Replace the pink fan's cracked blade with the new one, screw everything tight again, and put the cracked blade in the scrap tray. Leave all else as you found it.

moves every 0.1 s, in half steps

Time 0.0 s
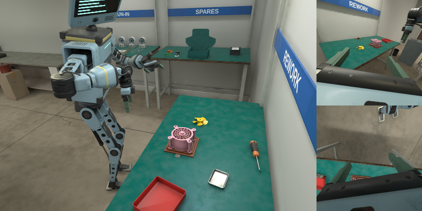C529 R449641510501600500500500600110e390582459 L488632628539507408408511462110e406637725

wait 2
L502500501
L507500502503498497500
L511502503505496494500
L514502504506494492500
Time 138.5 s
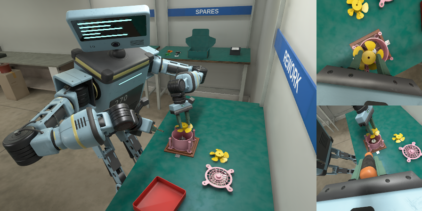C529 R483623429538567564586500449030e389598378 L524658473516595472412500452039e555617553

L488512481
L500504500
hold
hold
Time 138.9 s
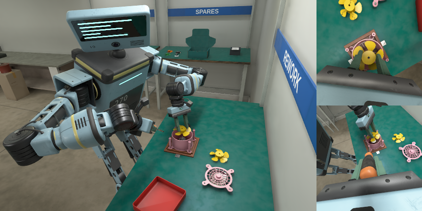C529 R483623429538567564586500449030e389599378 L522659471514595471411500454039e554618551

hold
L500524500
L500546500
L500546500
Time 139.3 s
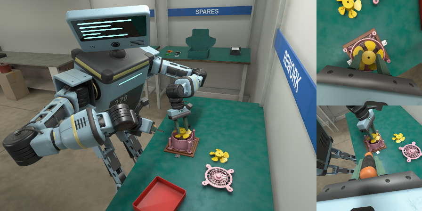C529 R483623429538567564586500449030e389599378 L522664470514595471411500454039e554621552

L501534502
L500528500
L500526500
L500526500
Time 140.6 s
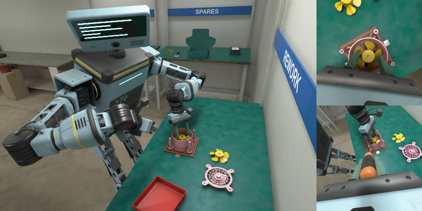C529 R483623429538567564586500449030e389599378 L522668471514595471411500454051e553624553

L502446508502498499495
L513458542507494504500
L525474580514488510494
L530484599517486514500
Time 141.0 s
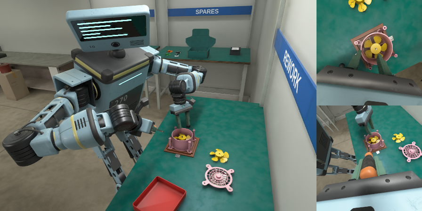C529 R483623429538567564586500449030e389599378 L526659482512597478414499449045e555618559

L530492604519486515500
L527500603521486513500
L528508600520486511500e493478588
L528522598518486511500
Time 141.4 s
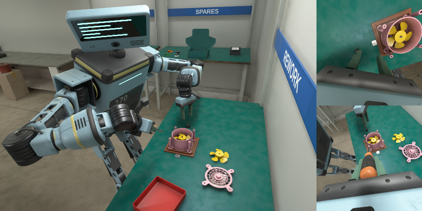C529 R483623429538567564586500449030e389599378 L532660504504600493420499440045e555614578

L525538589518486511500
L517562562512492507500
L511574530
L504550511
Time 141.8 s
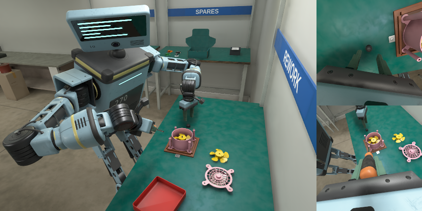C529 R483623429538567564586500449030e389599378 L535673515500600500423500436045e551616590

L501518502500500500500
hold
hold
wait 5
L500534500
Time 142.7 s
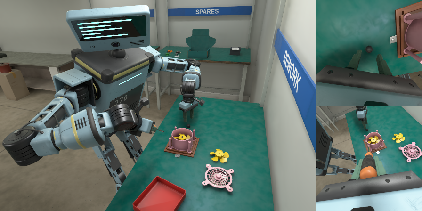C529 R483623429538567564586500449030e389599378 L535674515500600500423500436045e551616591

L498566501
L497562503
L500538500
L500518500
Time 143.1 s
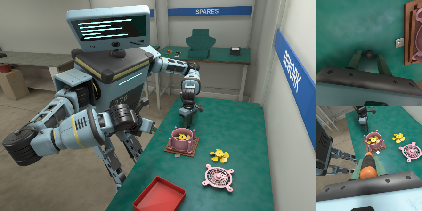C529 R483623429538567564586500449030e389599378 L535685515500600500423500436045e549621590

hold
hold
L500500500500500500460
L500500500500500500460
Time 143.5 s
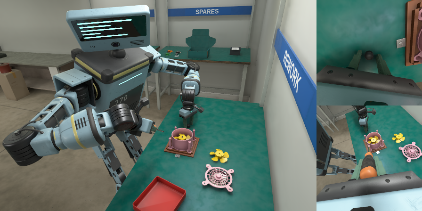C529 R483623429538567564586500449030e389599378 L535686515500600500423500436035e549622590

L500500500500500500460
L500500500500500500472
hold
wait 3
L499462498500490500500
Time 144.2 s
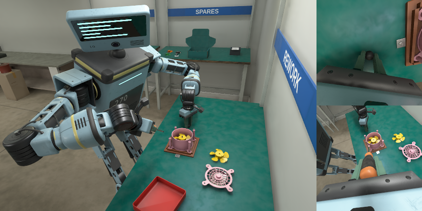C529 R483623429538567564586500449030e389599378 L535686515500600500423500436024e549622590

L499422496500478500500e511468496
L497402490500462500500e515462489
L494404481500446500500e518470476
L487420456500434500500
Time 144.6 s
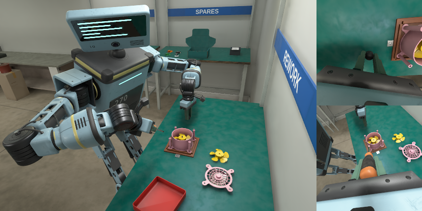C529 R483623429538567564586500449030e389599378 L534667513500600499443500418024e552615588

L479442431500430500500
L473466412500432500500
L470486402501434502500
L469500399500436500500e505502386
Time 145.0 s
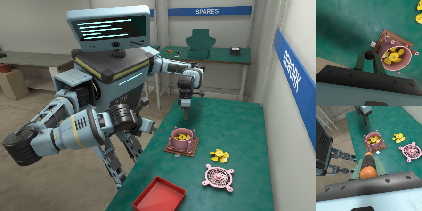C529 R483623429538567564586500449030e389599378 L529659496500600500489500401024e555617567

L468508401500436500500e500490389
L470514401499434498500e489500397
L472522408498440501500e480516408
L481526443498462501500
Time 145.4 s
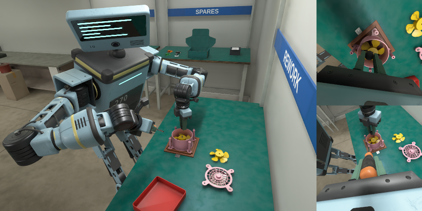C529 R483623429538567564586500449030e389598378 L522662475500600501535501406024e553617544

L494528481
L500516500
hold
hold
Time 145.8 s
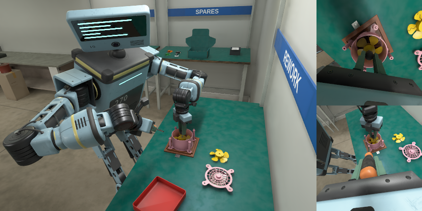C529 R483623429538567564586500449030e389599378 L521665472500600500541500409024e552620542

hold
hold
hold
L501502502
hold
